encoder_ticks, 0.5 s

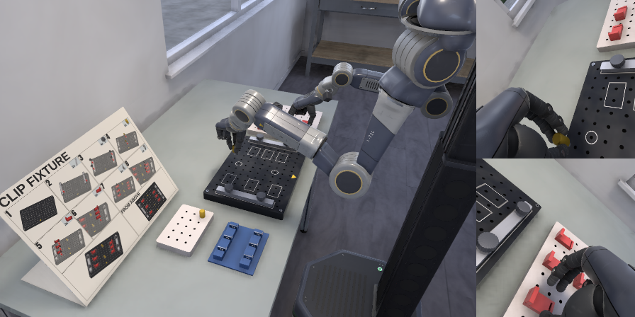R joints 0 -21 -4 117 -4 -59 5, 363 -178 43, -1 0 -100, 100 -1 -1, 31, tips 15 24 124, 24 70 125, 6 70 125, -10 40 66, -21 39 59. L joints 24 22 -32 88 34 -74 -36, 518 110 89, 3 -3 -100, -71 71 -4, 7, tips 15 -34 124, 24 -57 126, 6 -56 125, -10 -43 56, -22 -42 51. Torso joints 724. Base. Camera 196 962 709, 28 -76 -59, -94 -35 1
2047,1808,2000,3377,1997,1375,2103,31,15,24,124,24,70,125,6,70,125,-10,40,66,-21,39,59,2319,2294,1684,3048,2437,1211,1643,7,15,-34,124,24,-57,126,6,-56,125,-10,-43,56,-22,-42,51,724,0,0,2048

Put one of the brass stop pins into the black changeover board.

2047,1808,2001,3377,1998,1376,2103,31,15,24,124,24,70,125,6,70,125,-10,41,66,-22,39,60,2288,2253,1670,3000,2412,1302,1640,0,17,-46,120,22,-49,123,5,-52,123,-11,-42,56,-21,-41,51,724,0,0,2048
